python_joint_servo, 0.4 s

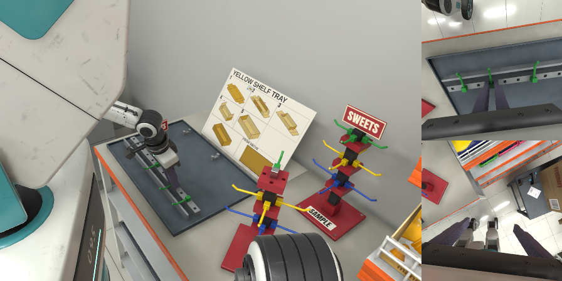R joints 102 40 -78 123 -71 101 -84, 334 -133 276, 0 0 -100, -17 -98 0, 128. L joints 91 114 -116 125 63 -59 -136, 276 514 43, 23 11 -97, -44 90 0, 14. Torso joints 388. Base. Camera 239 -263 763, 16 80 -58, 99 -17 4
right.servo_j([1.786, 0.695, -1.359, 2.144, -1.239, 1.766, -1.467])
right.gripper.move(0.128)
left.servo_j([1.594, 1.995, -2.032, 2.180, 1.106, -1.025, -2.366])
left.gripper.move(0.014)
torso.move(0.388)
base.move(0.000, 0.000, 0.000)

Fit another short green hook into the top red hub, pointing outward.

right.servo_j([1.786, 0.696, -1.359, 2.145, -1.239, 1.766, -1.467])
left.servo_j([1.590, 2.007, -2.000, 2.193, 1.125, -1.049, -2.376])
left.gripper.move(0.000)
